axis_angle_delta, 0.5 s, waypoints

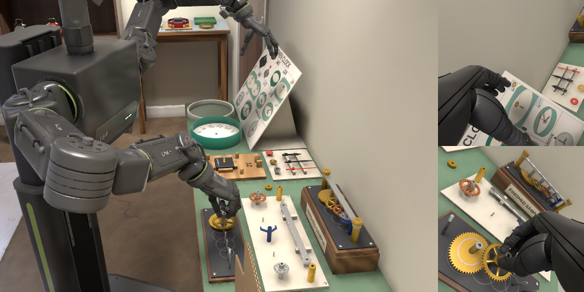R 430 -72 81, 0 0 -100, 91 42 0, 5, tips 13 30 105, 20 46 105, 5 49 106, -8 34 55, -17 33 49. L 380 424 313, 0 0 -100, -100 0 0, 81, tips 13 10 103, 18 -89 104, 3 -90 105, -11 -90 102, -24 -88 86. Base. Camera 674 -824 694, -28 83 -48, 95 32 0

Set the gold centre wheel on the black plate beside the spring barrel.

right position: 0.0 0.0 -1.6; rotation: 0.01 -0.10 0.99 0.5; gripper: 0.2; thumb: -0.1 0.2 -0.1; middle: 0.0 -0.1 -0.1; ring: 0.0 0.0 0.0; little: 0.0 0.0 0.0
left position: 0.0 0.0 -0.1; rotation: 0.99 -0.11 0.05 0.2
base: 0.0 0.0 0.0
